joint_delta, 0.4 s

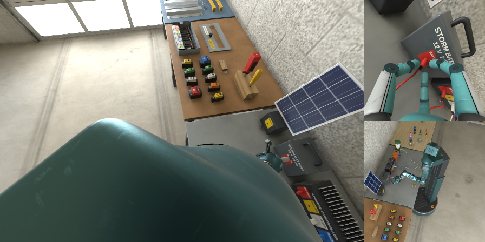R joints 41 -4 117 37 -78 41, 466 -238 65, 70 -53 -47, -34 -83 44, 25, tips 0 -21 152, 18 11 152, -18 10 152. Torso joints 646. Base. Head 41 64. Camera 76 41 720, 33 29 -90, 66 -75 0

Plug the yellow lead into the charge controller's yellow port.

R508492560493421546518t500491500i508504500m492505500 B500500500
